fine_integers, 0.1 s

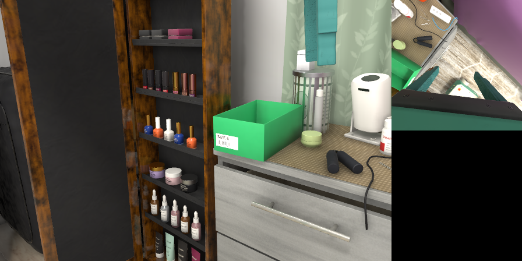R 424 -404 868, -2 -9 -100, -84 -53 6, 111. Camera -110 -629 923, 70 65 -30, 67 -74 -4
42396,-40393,86814,26793,-14724,398,11060

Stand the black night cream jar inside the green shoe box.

42373,-38850,85917,26946,-14377,947,7060
